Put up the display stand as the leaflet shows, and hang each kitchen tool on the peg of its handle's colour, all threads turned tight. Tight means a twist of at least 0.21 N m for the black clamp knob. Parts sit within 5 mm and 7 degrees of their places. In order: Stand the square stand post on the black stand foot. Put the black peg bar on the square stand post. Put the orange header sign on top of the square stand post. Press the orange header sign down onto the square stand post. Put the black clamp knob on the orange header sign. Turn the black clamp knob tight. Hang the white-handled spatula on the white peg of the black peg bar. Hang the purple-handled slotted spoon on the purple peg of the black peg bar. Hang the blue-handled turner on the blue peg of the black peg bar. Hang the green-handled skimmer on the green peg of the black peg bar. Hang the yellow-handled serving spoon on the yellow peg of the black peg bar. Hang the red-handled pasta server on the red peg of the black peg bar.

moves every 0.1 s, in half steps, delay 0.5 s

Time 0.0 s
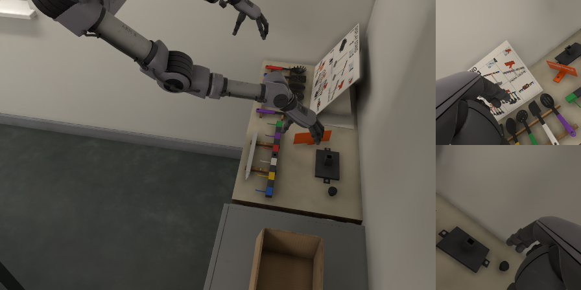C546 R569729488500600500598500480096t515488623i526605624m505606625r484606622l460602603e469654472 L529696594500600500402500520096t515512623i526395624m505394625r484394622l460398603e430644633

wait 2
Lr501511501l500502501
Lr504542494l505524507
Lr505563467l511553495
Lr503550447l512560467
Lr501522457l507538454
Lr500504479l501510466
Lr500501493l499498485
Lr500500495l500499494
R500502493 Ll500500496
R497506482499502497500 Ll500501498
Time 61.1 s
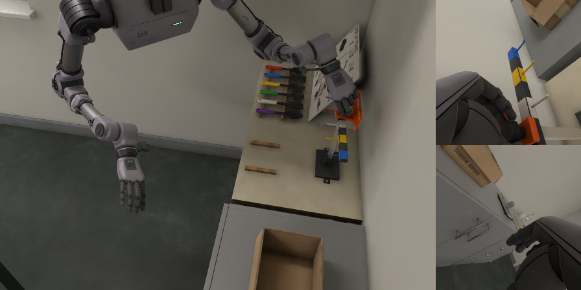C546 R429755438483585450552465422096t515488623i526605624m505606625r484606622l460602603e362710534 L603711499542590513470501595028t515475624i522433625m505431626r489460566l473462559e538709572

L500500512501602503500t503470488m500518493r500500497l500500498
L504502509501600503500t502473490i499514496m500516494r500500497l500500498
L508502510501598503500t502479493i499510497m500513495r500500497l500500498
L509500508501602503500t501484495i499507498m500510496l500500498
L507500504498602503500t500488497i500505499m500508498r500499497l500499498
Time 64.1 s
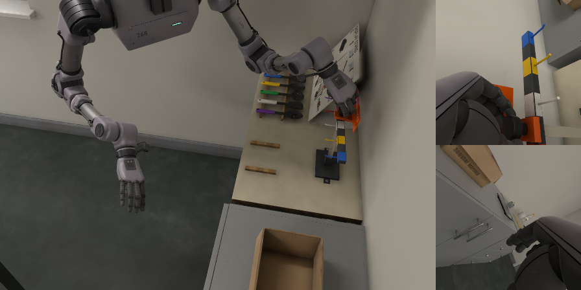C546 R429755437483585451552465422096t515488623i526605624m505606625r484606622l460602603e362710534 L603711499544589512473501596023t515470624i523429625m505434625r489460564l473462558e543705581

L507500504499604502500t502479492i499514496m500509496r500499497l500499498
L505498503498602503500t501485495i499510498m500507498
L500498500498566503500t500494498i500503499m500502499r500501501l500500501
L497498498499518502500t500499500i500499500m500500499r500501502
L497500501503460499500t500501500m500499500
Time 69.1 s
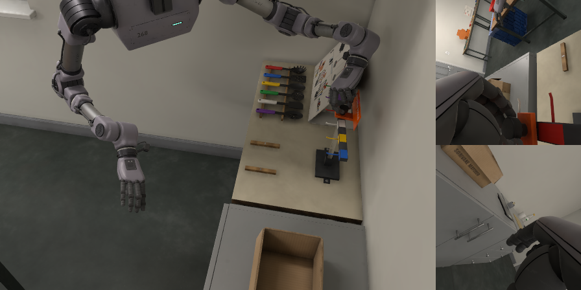C546 R429755437483585450552465422096t515488623i526605624m505606625r484606622l460602603e362710534 L604711500517589457593500537024t515471624i522431625m505434625r488459558l473462553e566682583

Lt501480493i499511497m500509496
Lt500493498i500503499m500503499r500501500
L498500499500494500500t500501500i500499500m500499500
L498500499501454498500t500501500l500500501
L496502500501412498500t500501500i500499500m500499500
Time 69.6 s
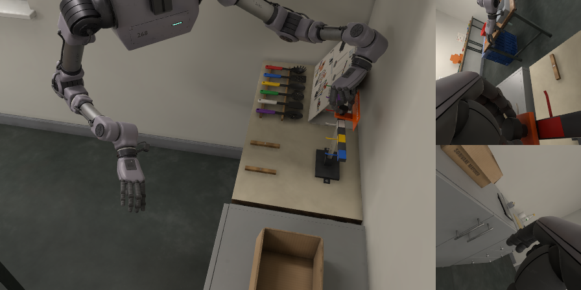C546 R429755438483585451552465422096t515488623i526605624m505606625r484606622l460602603e362710534 L604711500514589457595500532024t515472624i522432625m505435624r488457556l472460551e566682581

L491502499500396500500i500499500m500499500
L488500492497398501500t501502500i500497500m500497500
L490498489496402500500t501503500m500497500
L492498490497400498500t501503501i500499501m500498501r500501502l500501502
L498498492498398496500t500497501i500504501m500504501r500502511l501502508
L501498491498392496500i500504500m500504500
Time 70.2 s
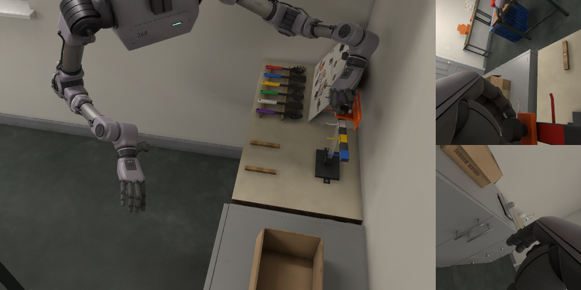C546 R429755438483585451552465422096t515488623i526605624m505606625r484606622l460602603e362710534 L604712500532590469572498569029t515474624i523430625m505432625r488458555l472460552e563680598

L498498492500416500500t500495500i499506500m500505500
L493498496503464499500t501484496i499509498m500507497r500500501l500500499
L501500506502516497500t503470489i499515495m500514494r500500497
L503500507501568498500t504468487i499517494m500515493
L501498510500596500500t502476492i499513496m500511496r500500497l500500498
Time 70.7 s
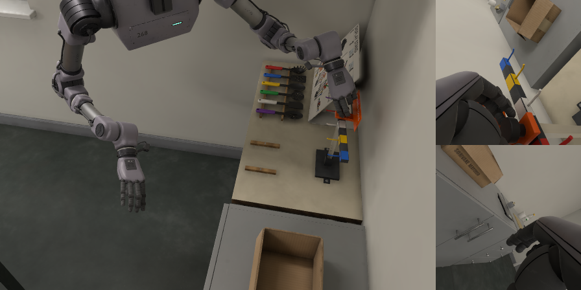C546 R429755438483585451552465422096t515488623i526605624m505606625r484606622l460602603e362710534 L604711500545589506486501599030t515476625i523429626m505431626r489460562l473462557e542706579

L501498510500604500500t502478493m500510496r500500497l500500498
L502500508501600503500t502481494i499512497m500509496l500500498
L505500508501600503500t501484495i499510498m500507497r500500497l500500498
L507500507498600503500t501486496i499508498m500506498r500499497l500500498
L508500505498604503500t501488496l500499498
